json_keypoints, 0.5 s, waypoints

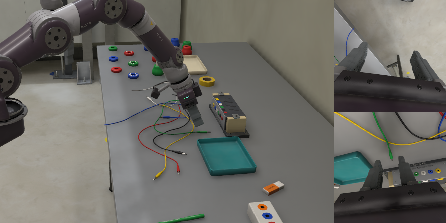R 559 -490 55, 24 -34 -91, 81 59 -1, 36. L 412 -52 213, 0 0 -100, 0 100 0, 94. Camera -587 -1028 727, 77 44 -46, 51 -86 3
{"right": {"points": [530.9, -448.5, 163.8, 536.6, -506.2, 55.0, 582.0, -473.1, 54.4]}, "left": {"points": [411.9, -52.6, 333.2, 411.8, 4.6, 213.3, 411.8, -109.4, 213.1]}}

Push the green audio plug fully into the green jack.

{"right": {"points": [535.6, -448.1, 146.9, 543.0, -506.9, 38.8, 588.6, -473.9, 38.7]}, "left": {"points": [410.8, -52.0, 333.3, 410.7, 5.1, 213.3, 410.7, -108.9, 213.2]}}
